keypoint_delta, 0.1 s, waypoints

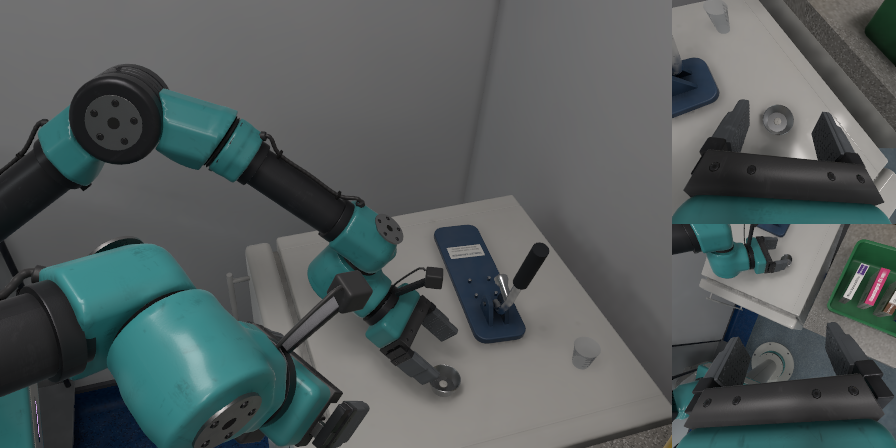R -23 501 337, 35 79 50, 75 9 -66, 94. L 154 791 590, 75 56 -36, -43 -1 -90, 78. Camera 871, 0 67 74, 100 -1 0

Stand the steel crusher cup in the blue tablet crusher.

R500500500 L507510498501500501501500501
